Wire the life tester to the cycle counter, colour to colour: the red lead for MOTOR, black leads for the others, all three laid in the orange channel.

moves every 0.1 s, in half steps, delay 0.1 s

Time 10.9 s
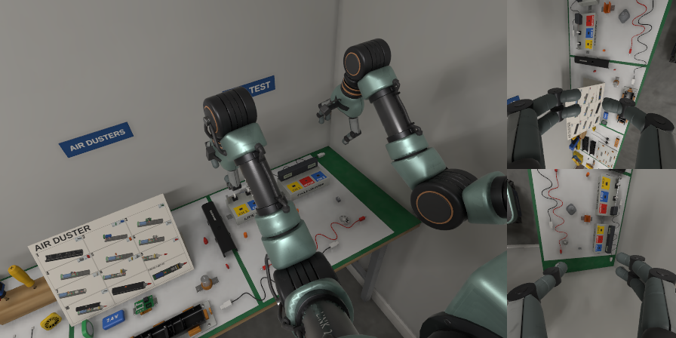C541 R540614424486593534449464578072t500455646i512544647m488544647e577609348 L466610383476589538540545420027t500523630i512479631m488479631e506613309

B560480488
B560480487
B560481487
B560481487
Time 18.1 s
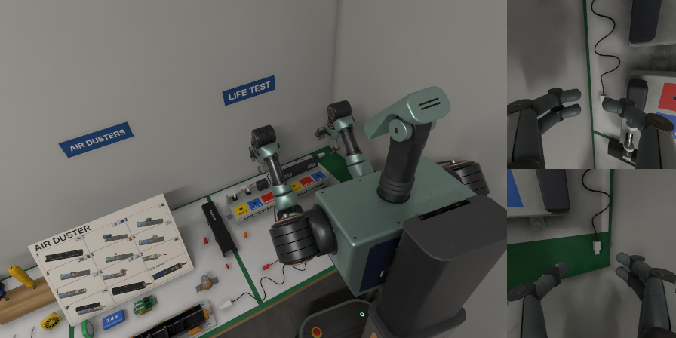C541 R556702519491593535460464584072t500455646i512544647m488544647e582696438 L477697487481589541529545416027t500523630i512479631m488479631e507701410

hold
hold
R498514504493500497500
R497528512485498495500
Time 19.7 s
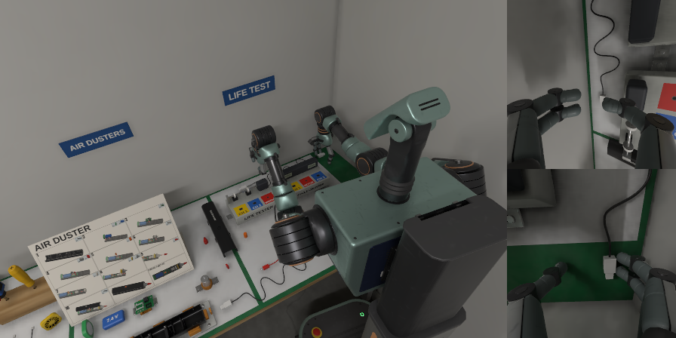C541 R555726526502600501456500590072t500455646i512545647m488544647e586679453 L477697487481589541529545416027t500523630i512479631m488479631e508701410

R510500478
R506498487
R500496496t500505494i500493492m500493491
R497496501t500509489i500488485m500488484
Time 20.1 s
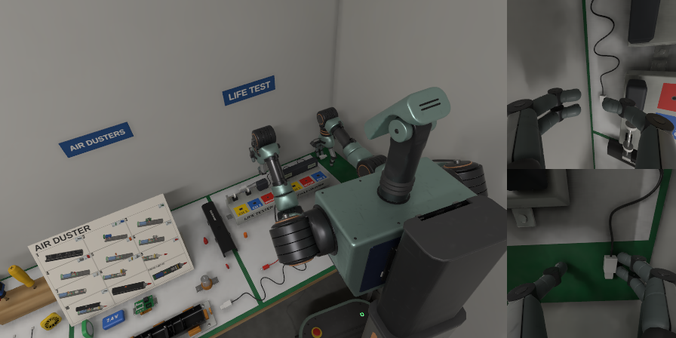C541 R557726523502600501456500590072t500455646i512545646m488544646e586685450 L477697487481589541529545416027t500523630i512479631m488479631e508701410

R496494503501500498500t500511485i500488486m500489486
R495492502502500496500t500510489i500490491m500490492
R495494502502500496500t500507494i500490497m500490498
R495496502502500496500i500490499m500494499
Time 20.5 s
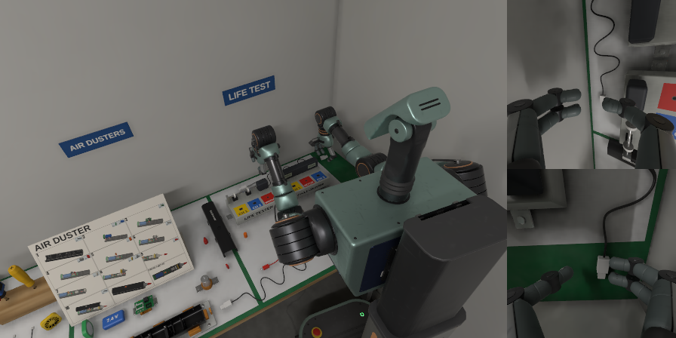C541 R556726524504600501456500590043t500469631i512529631m488529631e585683451 L477697487481589541529545416027t500523630i512479631m488479631e508701410

R495494502504500497500t500503499i500494499m500494499
R495494502504500497500t500505500i500496500
R495494502502500496500i500499500m500499500
R495494502502500496500t500509498i500496498m500496498
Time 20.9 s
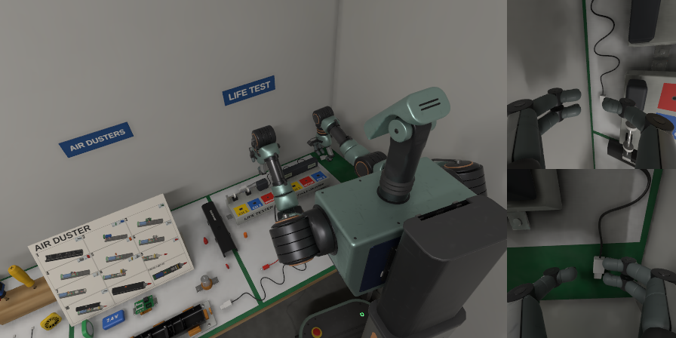C541 R555725525506600503456500590031t500474629i512522631m488522631e584681451 L477697487481589541529545416027t500523630i512479631m488479631e508701410

R496494500502500496500t500503500i500499500m500499500
R497494501502500496500t500504498i500495498m500494498
R496494503502500496500t500499501i500501501m500501501
R495496502504500497500m500501501
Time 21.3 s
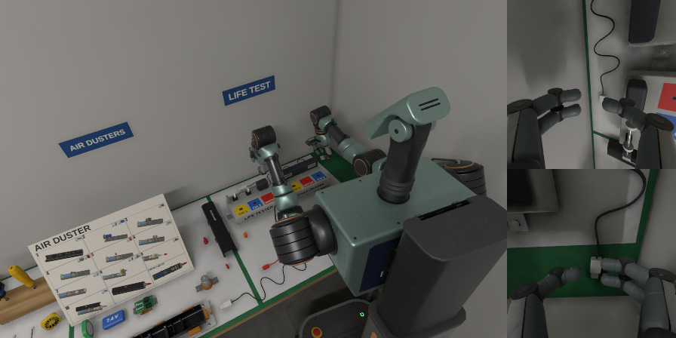C541 R554724526509600504456500590024t500479629i512519630m488520630e583678452 L477697487481589541529545416027t500523630i512479631m488479631e508701410

R496496500504500497500
R496494500502500496500
R497494501502500496500
R497494501
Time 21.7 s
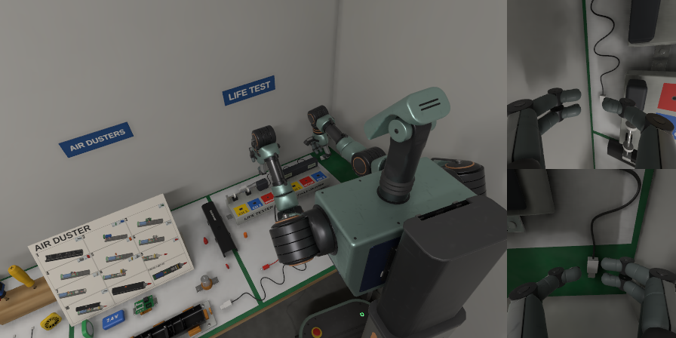C541 R553723527511599505456500590025t500478629i512520631m488521631e581676452 L477697487481589541529545416027t500523630i512479631m488479631e508701410

R498496499501500498500
hold
hold
hold
